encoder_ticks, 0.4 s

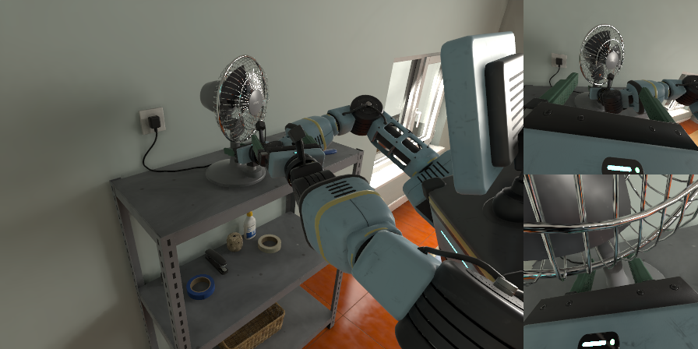R joints -27 139 38 92 -143 74 108, 673 -476 595, 68 -71 -20, -72 -69 0, 56. L joints 145 13 -106 93 -46 -17 -13, 518 -184 745, 34 -93 14, -94 -34 0, 110. Torso joints 440. Camera 512 494 995, 6 -89 -45, -100 -8 1
1743,3624,2484,3090,425,2892,3272,56,3696,2190,846,3106,1527,1858,1897,110,440

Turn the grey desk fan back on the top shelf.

1741,3624,2482,3093,426,2893,3274,59,3697,2191,846,3107,1527,1858,1896,110,439
